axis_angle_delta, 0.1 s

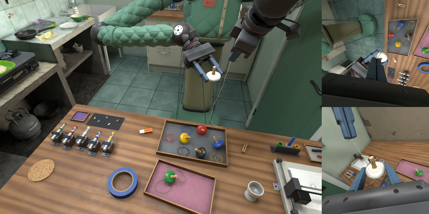R 818 -45 350, 72 57 -39, 57 -81 -14, 48. L 844 0 437, -46 -14 -87, 85 -36 -39, 1. Camera 1385 -135 692, -74 -12 -67, -16 99 -1

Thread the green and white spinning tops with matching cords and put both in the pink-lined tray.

right position: 0.0 0.1 0.1; rotation: 0.27 -0.06 0.96 4.1; gripper: 3.9
left position: 0.1 0.4 -0.2; rotation: 0.57 0.05 0.82 9.8; gripper: 0.5
